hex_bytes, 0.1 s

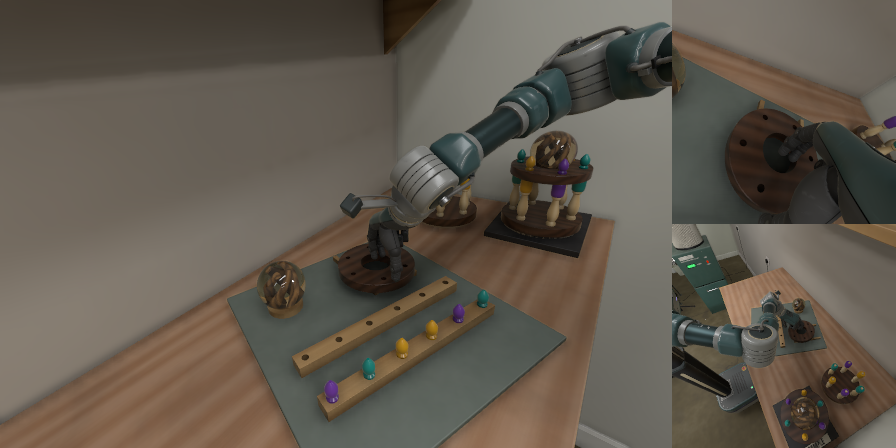R 66 351 527, 0 100 0, -27 1 96, 68, tips 15 5 124, 23 88 126, 6 89 125, -10 41 66, -21 39 60. Base. Camera 421, -4 44 90, 100 9 0

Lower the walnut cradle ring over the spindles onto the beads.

8017F98378008008005157FF8218018007E68008007E0807800800800800800800800800800
